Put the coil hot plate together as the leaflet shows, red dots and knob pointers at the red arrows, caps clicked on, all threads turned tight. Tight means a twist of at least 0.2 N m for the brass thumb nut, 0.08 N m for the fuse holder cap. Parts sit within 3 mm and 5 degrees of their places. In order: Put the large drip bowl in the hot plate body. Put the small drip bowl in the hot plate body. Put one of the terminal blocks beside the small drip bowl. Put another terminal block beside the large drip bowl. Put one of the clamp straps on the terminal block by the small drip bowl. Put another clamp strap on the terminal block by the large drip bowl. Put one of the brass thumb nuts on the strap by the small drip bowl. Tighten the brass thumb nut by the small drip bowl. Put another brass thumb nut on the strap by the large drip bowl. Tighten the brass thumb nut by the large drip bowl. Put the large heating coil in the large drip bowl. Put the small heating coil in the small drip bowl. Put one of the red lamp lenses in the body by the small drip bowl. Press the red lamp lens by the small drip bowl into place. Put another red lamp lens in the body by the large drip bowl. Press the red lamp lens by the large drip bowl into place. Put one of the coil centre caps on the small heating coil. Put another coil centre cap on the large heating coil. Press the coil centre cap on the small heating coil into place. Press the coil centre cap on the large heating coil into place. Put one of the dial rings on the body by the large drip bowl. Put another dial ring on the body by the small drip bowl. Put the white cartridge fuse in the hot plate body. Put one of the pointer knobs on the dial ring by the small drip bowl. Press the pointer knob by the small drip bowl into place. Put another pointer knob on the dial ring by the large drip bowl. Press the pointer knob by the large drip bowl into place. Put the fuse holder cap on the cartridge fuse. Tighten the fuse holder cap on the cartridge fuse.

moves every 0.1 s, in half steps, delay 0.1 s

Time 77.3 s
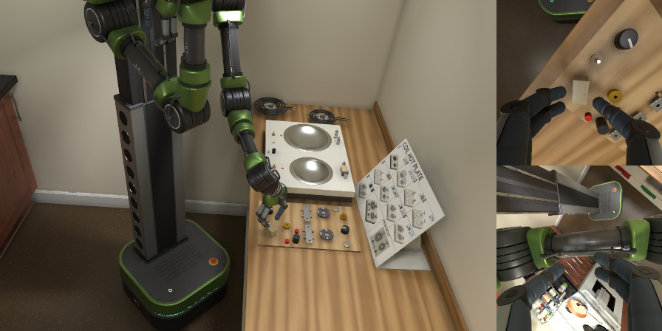C538 R446613531468588534560547435040t500471645i512528646m488528646e467657509 L538778529499600499582501557036t500527645i512474646m488474646e501702601

L500500502
hold
L500502502
L500514502500498502500
L502528500
L502540500
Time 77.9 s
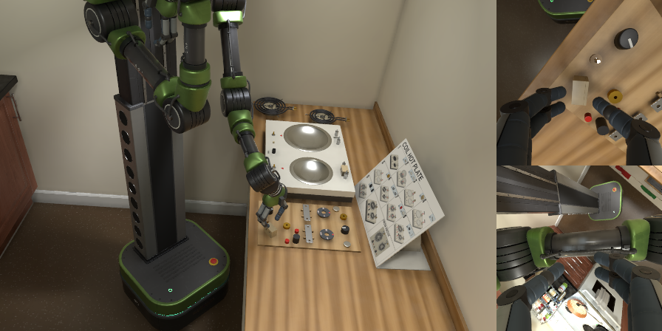C538 R446613531468588534560547435040t500471645i512528646m488528646e467657509 L538779529499600499582501557036t500527645i512474646m488474646e501702601

L502544500
L500538502
L500530502
L498520502
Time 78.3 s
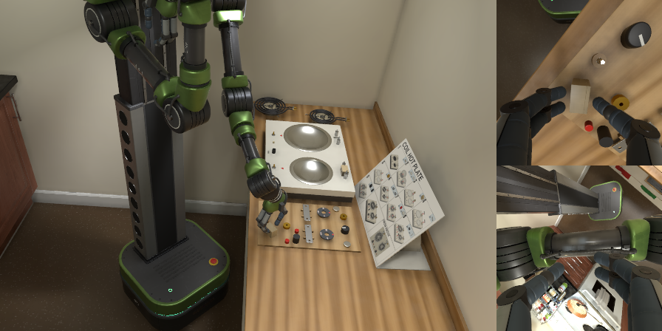C538 R446613531467588534560547435040t500471645i512528646m488528646e467657509 L539786529498600499581502558036t500527645i512474646m488474646e503699597

hold
L500504502
hold
hold
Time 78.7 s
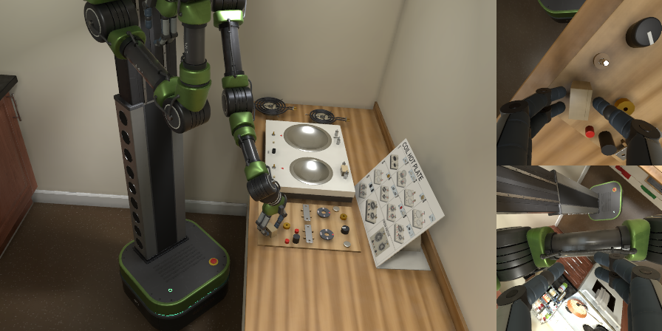C538 R446613531468588534560547435040t500471645i512528646m488528646e467657509 L539789529498600499582502558036t500527645i512474646m488474646e503699596

hold
Lt500496500i500503500m500503500
Li500504500m500504500
Lt500496500
Lt500496500i500504500m500504500
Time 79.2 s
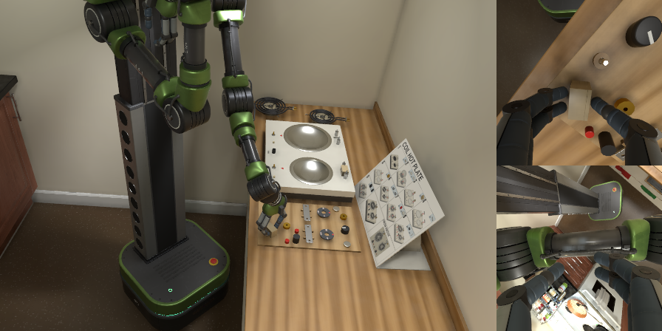C538 R446613531468588534560547435040t500471645i512528646m488528646e467657509 L539789529498600499581502558027t500522645i512478646m488478646e503699596

Lt500496500i500504500m500504500
Lt500496500i500504500
Lt500501500i500504500m500504500
Lt500497499i500502500m500502500
Lt500490496i500506498m500506498
Lt500484494i500509497m500509497
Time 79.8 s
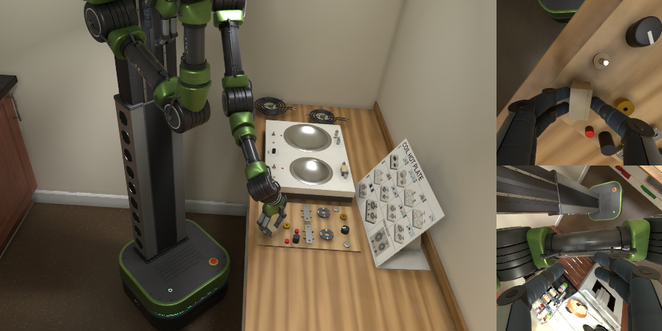C538 R446613531468588534560547435040t500471645i512528646m488528646e467657509 L539789529498600499582502558023t500520645i512481646m488481646e503699596

Lt500484494i500510496m500511496
L498494502i500511496m500512496
L498486502500498500500i500512496
L500460506500496500500
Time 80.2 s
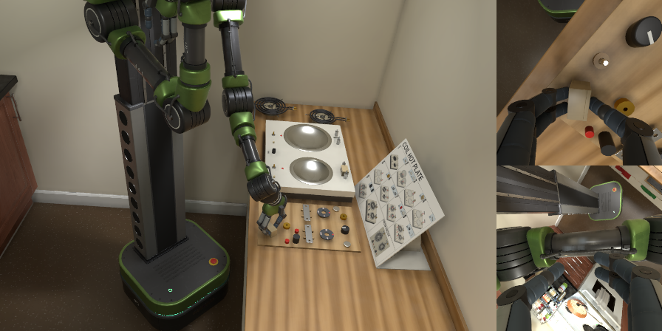C538 R446613531467588534560547435040t500471645i512528646m488528646e467657509 L539788529498600499581502558021t500519644i512481646m488481646e503699596

L504430512500488500500
L518396534500470500500
L533378560498450498500
L547386588480436492500
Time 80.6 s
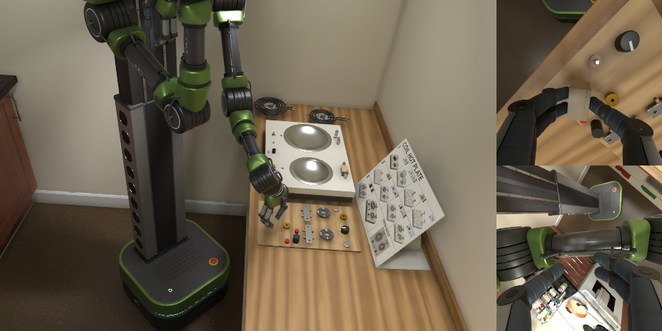C538 R446613531468588534560547435040t500471645i512528646m488528646e467657509 L540777531499600499576502565021t500519644i512481646m488481646e502701600

L557408609460432486500
L561434625442422483500
L565452633432410483500
L561468627428396487500
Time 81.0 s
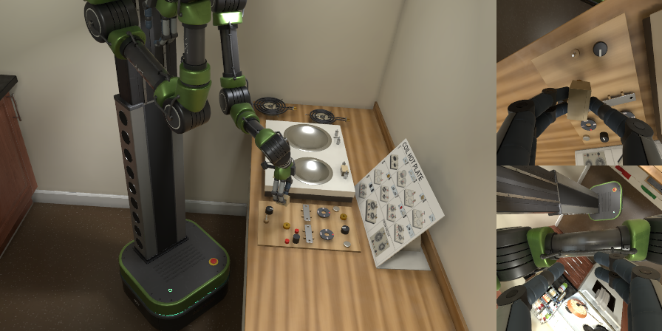C538 R446613531467588534560547435040t500471645i512528646m488528646e467657509 L551762549512596474541519589021t500519644i512481646m488481646e499712625

L557480617430388495500
L551488604434382505500
L547494592438380515500
L543498584442378523500
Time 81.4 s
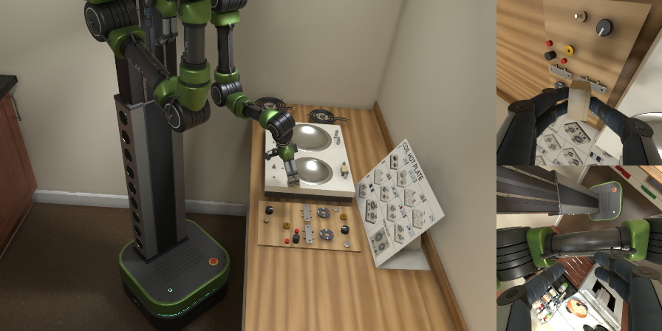C538 R446613532468588534560547435040t500471645i512528646m488528646e467657509 L560760566535582455484553584021t500519644i512481646m488481646e490715644

L541498578446378528500
L539498574452378534500
L539498572456378540500
L539498572462378548500
